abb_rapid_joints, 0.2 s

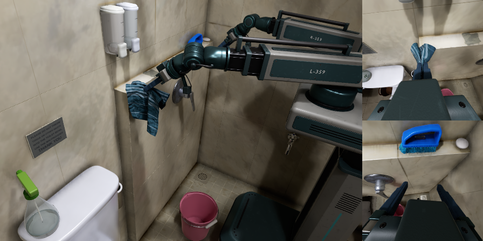R joints 12 4 10 0 -50 0, 606 -286 1109, 63 -13 -77, -21 -98 0, 80. L joints 26 30 30 25 -49 -35, 641 367 1129, 73 -1 -68, -1 -100 0, 4. Torso joints 803. Camera 154 1061 1565, 36 -74 -56, -88 -48 7
T_ROB_R: MoveAbsJ [11.9,4.2,10.0,0.2,-50.2,0.1], vmax, fine, tool0;
T_ROB_R: g_MoveTo 80.0;
T_ROB_L: MoveAbsJ [25.6,30.2,30.2,25.4,-48.9,-35.5], vmax, fine, tool0;
T_ROB_L: g_MoveTo 4.2;
Set_torso [802.6];

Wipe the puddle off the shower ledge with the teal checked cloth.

T_ROB_R: MoveAbsJ [11.9,4.1,9.9,0.3,-50.1,0.0], vmax, fine, tool0;
T_ROB_L: MoveAbsJ [19.4,19.5,19.5,21.7,-45.4,-29.2], vmax, fine, tool0;
T_ROB_L: g_MoveTo 1.0;
